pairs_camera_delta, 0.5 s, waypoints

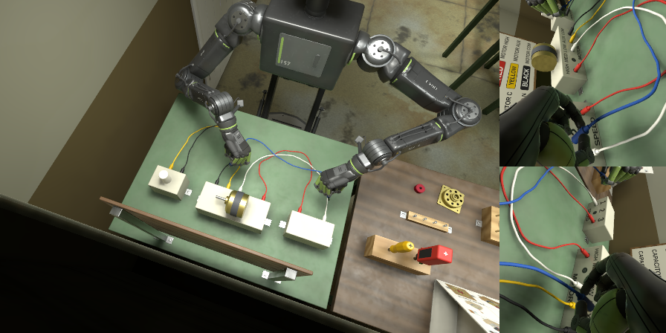R -55 -13 1032, -30 68 67, 82 55 -19, 2, tips 17 34 107, 19 56 108, 7 45 65, -10 42 58, -21 41 53. L 265 93 999, -4 76 65, 100 4 1, 2, tips 17 -34 107, 19 -57 108, 7 -45 65, -10 -42 58, -22 -41 52. Base. Camera 1057, 2 -37 -93

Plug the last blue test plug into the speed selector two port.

R: position x=+73 y=+70 z=+28 rotation rx=-2.1 ry=-6.6 rz=-14.3 grip=-2 thumb thumb_x=+0 thumb_y=+7 thumb_z=-3 index index_x=+1 index_y=-8 index_z=-5 middle middle_x=+0 middle_y=+0 middle_z=-2 ring ring_x=+0 ring_y=+0 ring_z=-1 little little_x=+0 little_y=+1 little_z=-1 | L: position x=-29 y=+38 z=+38 rotation rx=-2.6 ry=+4.9 rz=+14.8 grip=-2 thumb thumb_x=+1 thumb_y=-6 thumb_z=-3 index index_x=+1 index_y=+6 index_z=-3 middle middle_x=+0 middle_y=+0 middle_z=-2 ring ring_x=+0 ring_y=-1 ring_z=-1 little little_x=+1 little_y=-1 little_z=+0 | base forward=+0 left=+0 turn_left=+0.0
